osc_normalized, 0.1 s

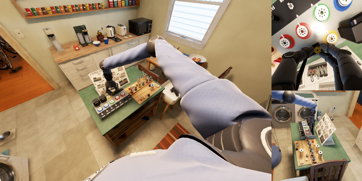R 837 38 930, 0 1 -100, 19 98 0, 16, tips 0 -20 177, 15 19 178, -15 18 178. Base. Head -17 49. Camera 150 -11 1716, 62 -20 -76, -29 -96 1

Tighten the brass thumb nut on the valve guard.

[0.000, 0.000, 0.000, 0.000, 0.000, 0.000, 0.82, 0.000, 0.000, 0.000, 0.000, -0.007, 0.001, 0.000, 0.015, -0.004, 0.000, 0.000, 0.000, 0.000, 0.000]
